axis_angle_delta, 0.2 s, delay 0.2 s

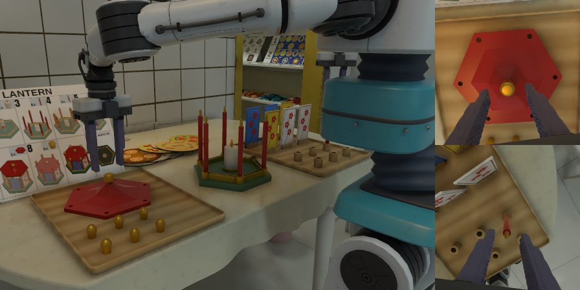R 372 -435 200, 0 0 -100, -71 -71 0, 40. L 561 353 102, 0 0 -100, 0 -100 0, 56. Base. Camera -203 745 391, 67 -69 -28, -71 -70 1

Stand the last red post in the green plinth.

right position: 0.0 0.0 -7.3; rotation: 0.50 -0.75 -0.44 0.1
left position: 0.0 0.0 0.0
base: 0.0 0.0 0.0
